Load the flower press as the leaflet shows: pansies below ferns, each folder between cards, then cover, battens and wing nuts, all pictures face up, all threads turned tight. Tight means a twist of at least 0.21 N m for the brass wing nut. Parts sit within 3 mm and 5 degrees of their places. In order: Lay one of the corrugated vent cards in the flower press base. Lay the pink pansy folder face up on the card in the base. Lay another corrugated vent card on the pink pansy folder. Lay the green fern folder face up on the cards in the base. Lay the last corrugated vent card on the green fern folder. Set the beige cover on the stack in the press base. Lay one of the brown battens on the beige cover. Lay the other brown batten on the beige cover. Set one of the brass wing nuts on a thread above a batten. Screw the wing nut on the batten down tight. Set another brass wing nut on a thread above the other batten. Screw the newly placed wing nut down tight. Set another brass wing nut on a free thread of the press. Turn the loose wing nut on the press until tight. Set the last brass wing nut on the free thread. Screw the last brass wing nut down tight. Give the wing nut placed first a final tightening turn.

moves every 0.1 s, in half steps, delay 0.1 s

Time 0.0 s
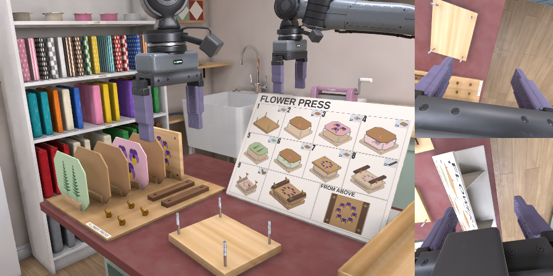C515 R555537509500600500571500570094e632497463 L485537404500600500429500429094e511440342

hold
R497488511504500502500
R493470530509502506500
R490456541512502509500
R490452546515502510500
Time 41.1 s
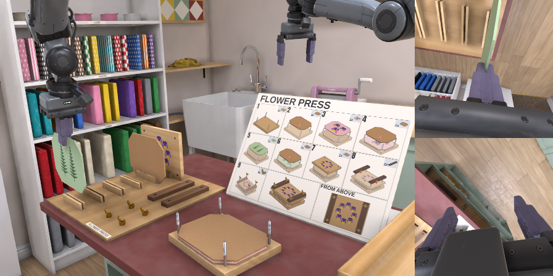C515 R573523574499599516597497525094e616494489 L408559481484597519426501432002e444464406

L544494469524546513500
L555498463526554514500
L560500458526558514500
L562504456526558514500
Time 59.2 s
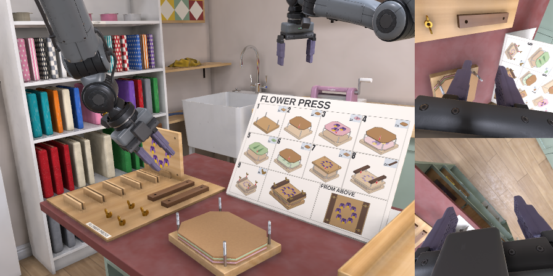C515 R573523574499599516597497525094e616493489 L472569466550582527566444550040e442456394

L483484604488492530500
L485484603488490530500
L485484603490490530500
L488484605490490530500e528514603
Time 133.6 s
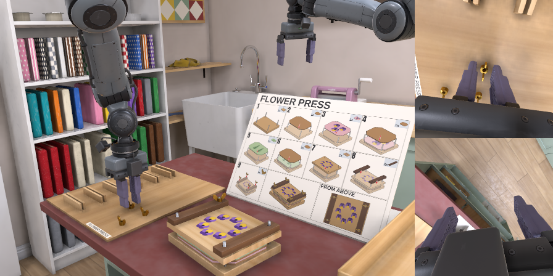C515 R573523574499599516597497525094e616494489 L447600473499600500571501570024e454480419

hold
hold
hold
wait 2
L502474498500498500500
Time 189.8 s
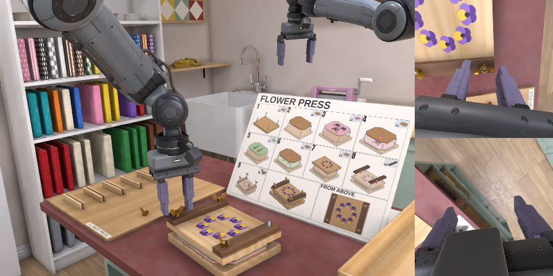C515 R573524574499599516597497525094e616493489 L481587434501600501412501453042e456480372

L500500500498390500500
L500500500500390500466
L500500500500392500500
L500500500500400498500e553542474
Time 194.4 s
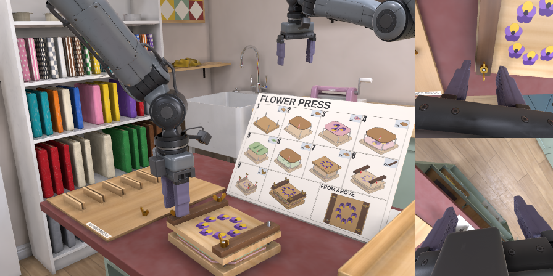C515 R573523574499599516597497525094e616493489 L481587434501600500554500416042e447469385

L500500500500412500500
L500500500500394500500
L500500500500392500500
L500500500500392498500
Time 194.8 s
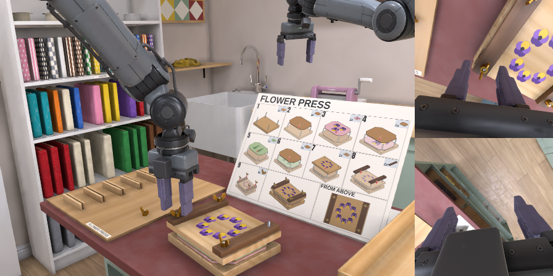C515 R573523574499599516597497525094e616493489 L481587434500600501594500466042e448470384

L500500500500390498500
L500500500498390500500
L502500500498392500500
L502500500500390500500
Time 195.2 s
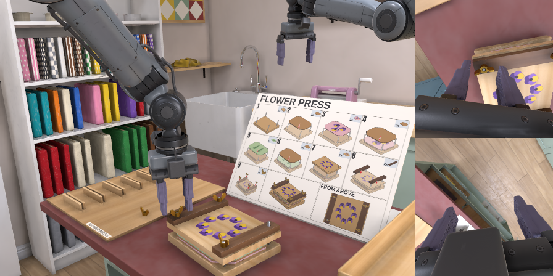C515 R573523574499599516597497525094e616493489 L481587434500600500593500538042e449471382

L500500500500390500500
L498500500500392500500
L498500502500390500500
L500500500500390500500
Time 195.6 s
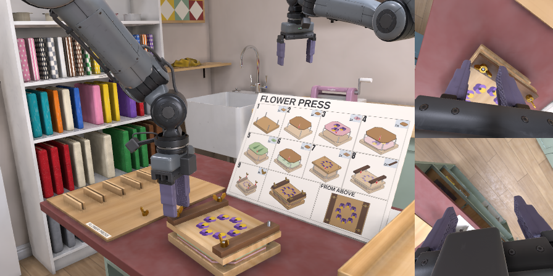C515 R573523574499599516597497525094e616493489 L481587434500600501524499597042e450473379

L502502500500392498500
L500500500500392498500
L500500500500392500500
L500500500498390500500
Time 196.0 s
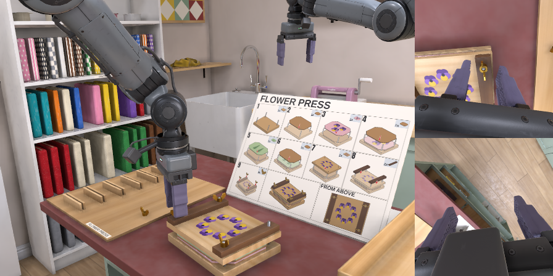C515 R573523574499599516597497525094e616493489 L481587434501600501453500588042e452475377

L500500500498390498500
L498500502500390500500
L500500500500392500500
L502500500500392500500
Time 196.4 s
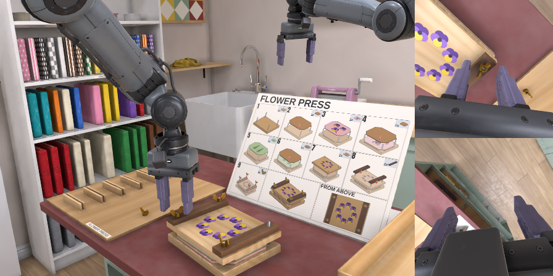C515 R573523574499599516597497525094e616493489 L481587434500600500401500513042e455479373

L500500500500392500500
L500500500500392498500
L500500500500390498500
L500502500500390500500
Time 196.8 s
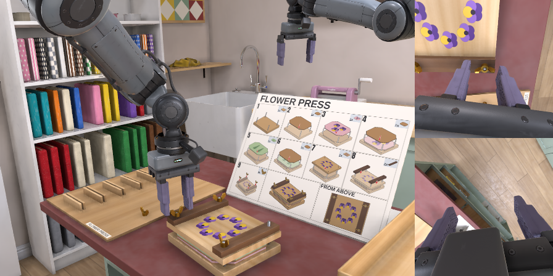C515 R573523574499599516597497525094e616493489 L481587434501600501417501444042e459482370

L500502500498392500466
L500500500498392500500e532528483
L500498500500398500500e551540474
L500500500500436500500
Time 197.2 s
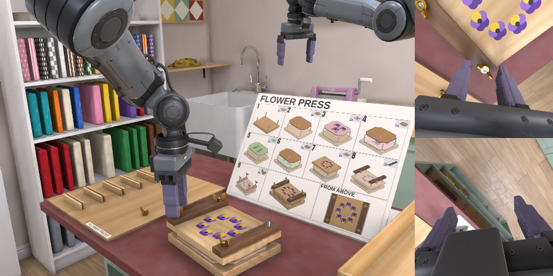C515 R573523574499599516597497525094e616493489 L481587434500600500496500400028e469491364

hold
L498500500e508504497
Le506502497
hold
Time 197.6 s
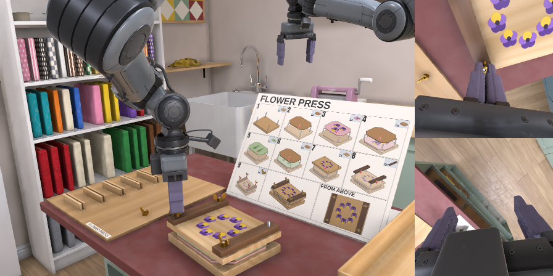C515 R573523574499599516597497525094e616493489 L481587434500600500514500401007e472493363

hold
L500500502500546500500
L500500500500592500500
L500500500502608500497
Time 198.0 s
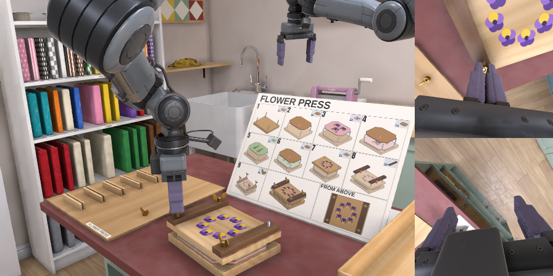C515 R573523574499599516597497525094e616493489 L481587434500600500500500400007e471492363

L500500500502610500500
L500500500500610500500
L500500500500608502500
L500498500500608502500
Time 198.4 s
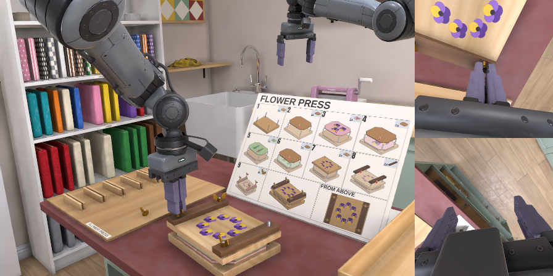C515 R573523574499599516597497525094e616493489 L481588434501600500426501433007e462485368

L500498500500610500505
L500498500500610500500
L500498500500610500500
L500498500500610500500
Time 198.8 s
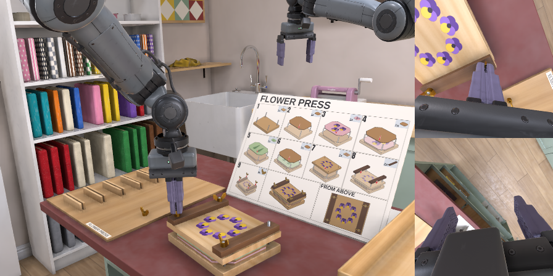C515 R573523574499599516597497525094e616493489 L481588434500600501400500510002e456480372

L500500500500608502500
L500500500500608502500
L500500500500610500500
L500500500500610500500
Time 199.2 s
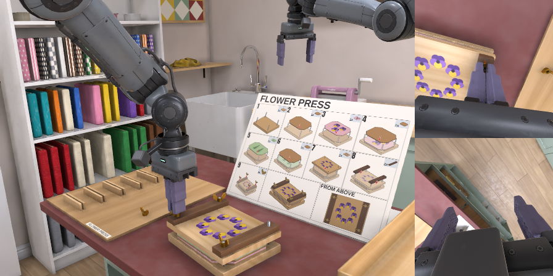C515 R573523574499599516597497525094e616493489 L481587434500600500441500581005e453476376

L500500500500610500500
L500500500502608500500
L500500500502608500500
L500500500500610502500
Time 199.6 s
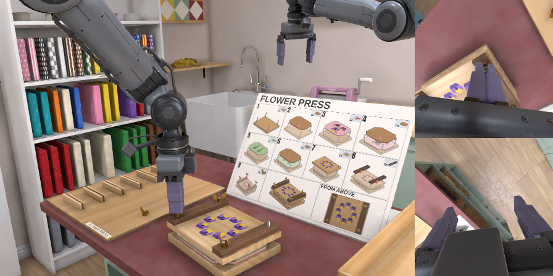C515 R573523574499599516597497525094e616493489 L481588434501600500520500598005e450474379

L500500500500610502500
L500500500500608500500
L500500500500608500500
L500500500502610500500
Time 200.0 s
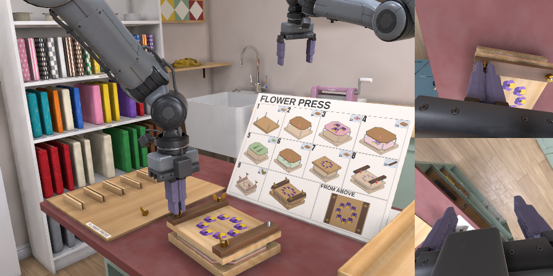C515 R573523574499599516597497525094e616493489 L481588434500600500586500551005e449472382

L500500500502610500500
L500500500500610500500
L500498500500610500500
L500500500500608500500
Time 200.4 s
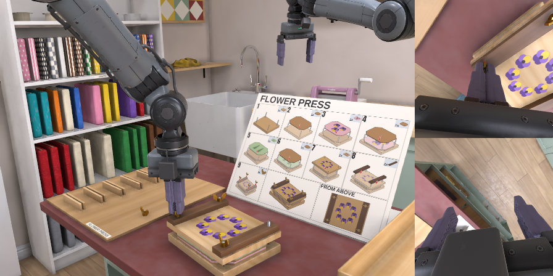C515 R573523574499599516597497525094e616493489 L481588434500600500595500470005e448470384

L500500500500602500537
L500500500500564500500
hold
hold
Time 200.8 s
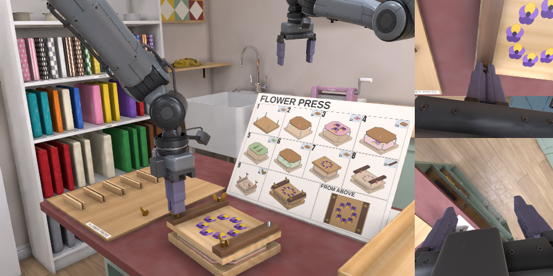C515 R573523574499599516597497525094e616493489 L481588434501600500553500416005e447469385

hold
hold
hold
hold
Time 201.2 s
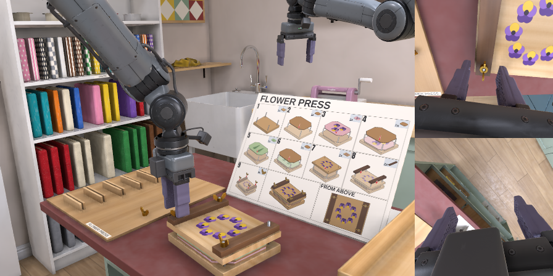C515 R573523574499599516597497525094e616493489 L481588434501600500554500416042e447469385

L500500500500492500500
L500500500500454500500
L500500500500414500500
L500500500500394500500
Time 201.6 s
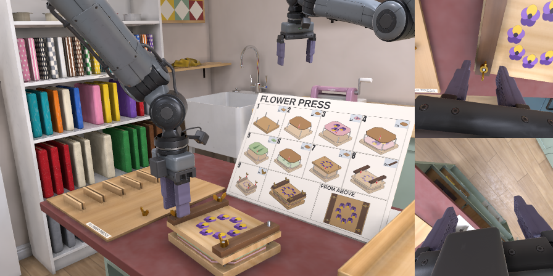C515 R573523574499599516597497525094e616493489 L481588434501600500566500425042e447469385

L500500500500390500500
L500500500500392500500
L500500500500392500500
L502500502500390500500
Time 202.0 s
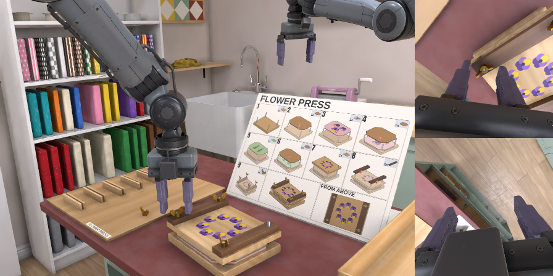C515 R573523574499599516597497525094e616493489 L481588434500600501600500507042e448471383

L502500500500390498500
L500500500500392498500
L498500500498390500500
L500500500498390500500
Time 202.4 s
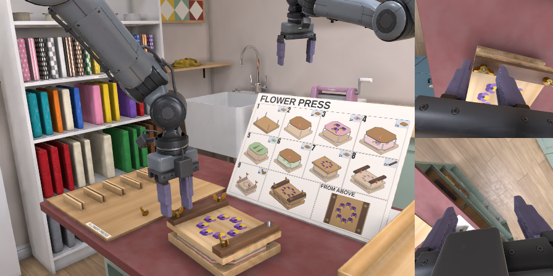C515 R573523574499599516597497525094e616493489 L481588434501600501569499572042e449472381

L500500500500392500500
L500500500500392500500
L500500500500392500500
L500500500500390500500
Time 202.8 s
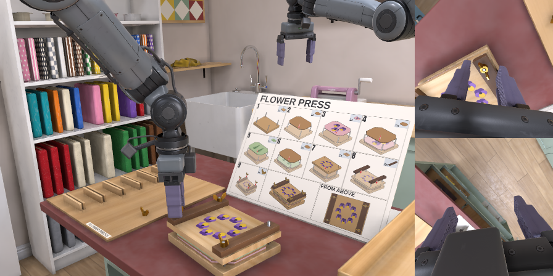C515 R573523574499599516597497525094e616493489 L481588434500600501483499598042e451474378

L500500500500390498500e515518481
L500500500500390498500
L500500498498392500500
L500500502498392500500
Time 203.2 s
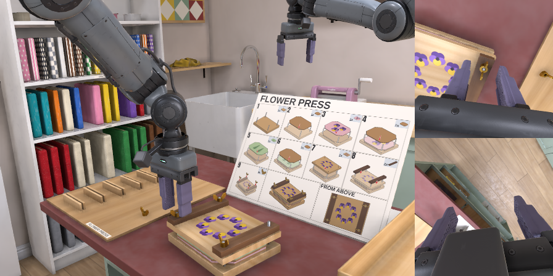C515 R573523574499599516597497525094e616493489 L481588434501600501421500561042e453477375

L500502500500390500500
L500500500500390500500
L500500500500392498500
L500500502500392500500
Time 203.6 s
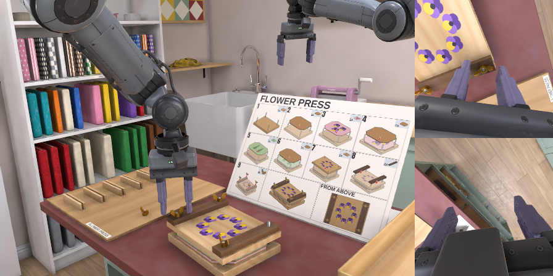C515 R573523574499599516597497525094e616493489 L481588434500600500402500482042e458481371

L500500500500390500500
L502500500500390498500
L500500500500392500466
L500500500500392500500
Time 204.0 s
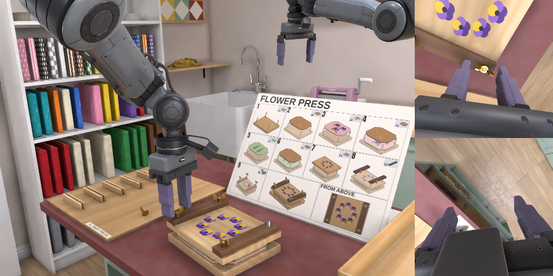C515 R573523574499599516597497525094e616493489 L481587434501600501448501415042e464487366

L500500500500398500500e561546477
L500500500498438500500
L502502500498480500500
L496500501500498500500
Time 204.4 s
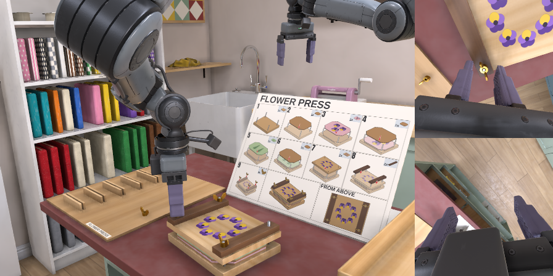C515 R573524574499599516597497525094e616494489 L481588434500600500513500401028e474495362

hold
hold
hold
L500500500500542500500
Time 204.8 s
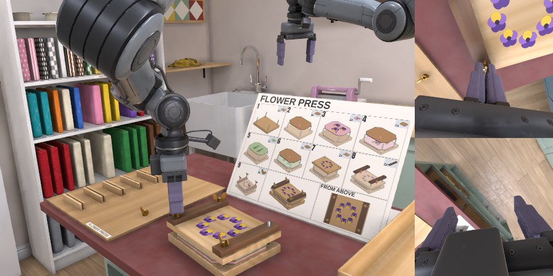C515 R573523574499599516597497525094e616494489 L481588434500600500514500401006e474495362

L500500500500586500500
L500500500500600500497
L500500500500600500500
L500500500502602500500
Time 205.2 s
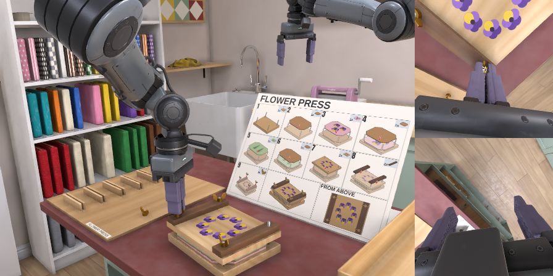C515 R573523574499599516597497525094e616494489 L481588434500600500455500411007e468490364

L500498500502602500509
L500498500500600502500
L500498500500600502500
L500498500500600500500
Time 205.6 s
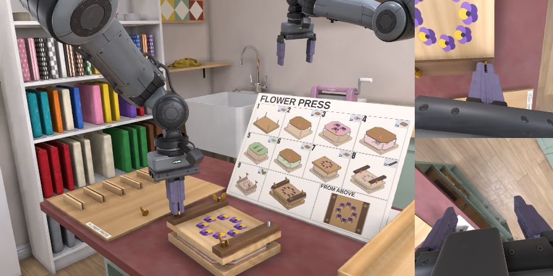C515 R573523574499599516597497525094e616494489 L481588434500600500405500468002e461484369

L500498500500600500500
L500500500500600502500
L500500500502602502500
L500500500500602500500
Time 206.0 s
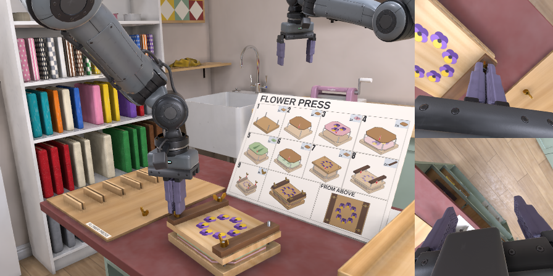C515 R573523574499599516597497525094e616494489 L481588434500600500410500543006e456480373

L500500500500600500500
L500500500500600500500
L500500500500600500500
L500500500500602500500
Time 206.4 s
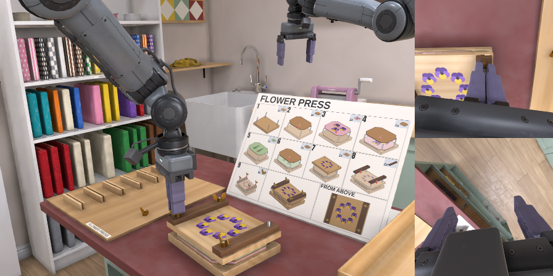C515 R573523574499599516597497525094e616494489 L481588434501600500465500594006e453476377

L500500500500602502500
L500500500502600502500
L500500500502600500500
L500500500500602500500
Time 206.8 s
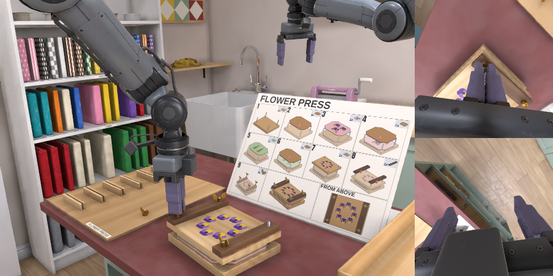C515 R573523574499599516597497525094e616494489 L481588434500600501540499591007e451474379

L500500500500594500500
L500500500500560500500
hold
L500500500500496500500
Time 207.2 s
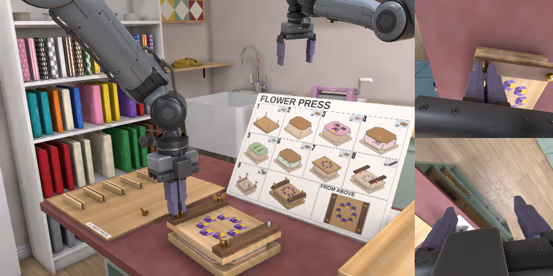C515 R573523574499599516597497525094e616494489 L481588434501600500582499557008e449472381

hold
hold
hold
hold
L500500500500536500500
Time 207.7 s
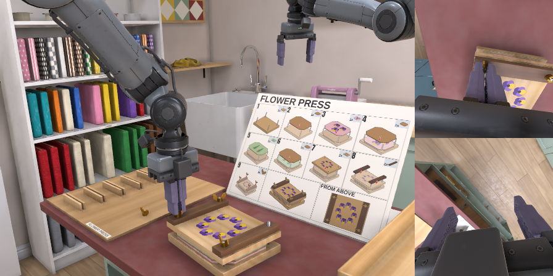C515 R573523574499599516597497525094e616494489 L481588434501600500580499560007e449473381

L500500500500572502500
L500500500500584502500
L500500500500578500500
L500500500500548500500
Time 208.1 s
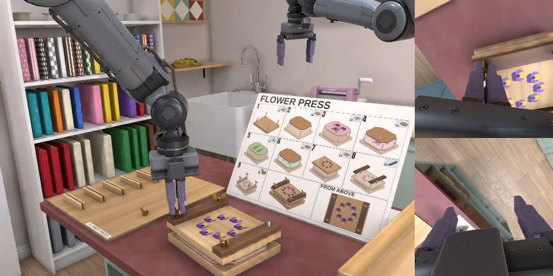C515 R573523574499599516597497525094e616494489 L481588434500600500599500515009e449472382

L500500500500518500500
hold
hold
L500500500500504500521
hold
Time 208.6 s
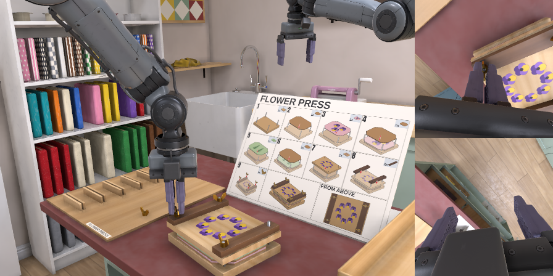C515 R573523574499599516597497525094e616494489 L481588434500600500600500502009e448471383

hold
hold
hold
hold
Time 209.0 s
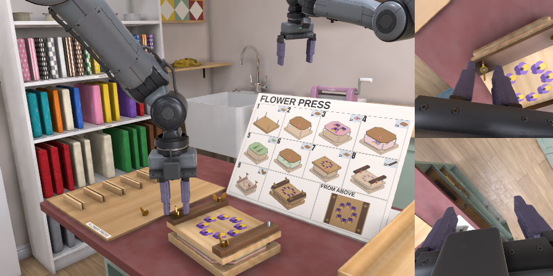C515 R573523574499599516597497525094e616494489 L481588434500600500600500500030e448471383

L498486500500498500494
L498462502500494500500
L490454512500486500500
L480468527500474500500
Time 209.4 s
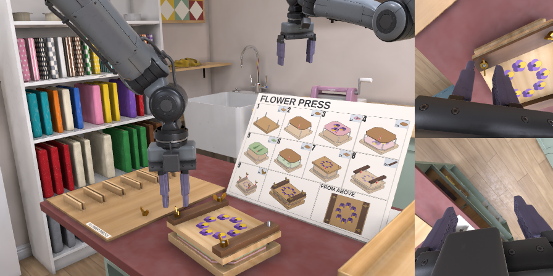C515 R573523574499599516597497525094e616494489 L480582434500600500600500504024e447469383

L472486541498466500500
L467502548498464500500
L463510550500464500500
L461514550500464502500
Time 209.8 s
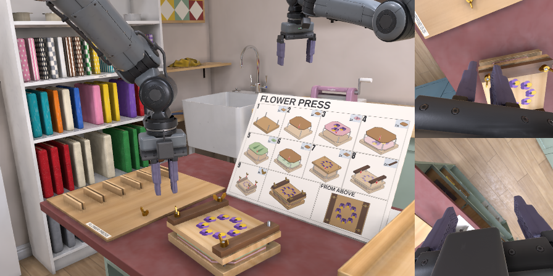C515 R573523574499599516597497525094e616494489 L474580443500600500596500529024e447470385

L460516555500464502500
L458518557500464500500
L455520553500464500500
L457520549500466500500
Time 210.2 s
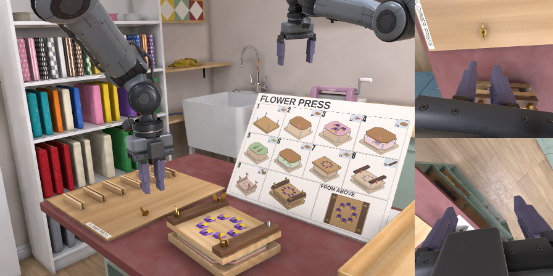C515 R573523574499599516597497525094e616494489 L463585457500600500582500557024e451479393

L467524537500472500500
L477528524502480500500
L489524510502488500500
L494510503
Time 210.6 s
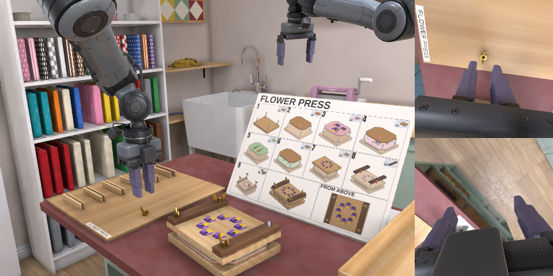C515 R573523574499599516597497525094e616494489 L458590462501600500572500569024e453483398

hold
hold
hold
L502524498498500502500
L502544498
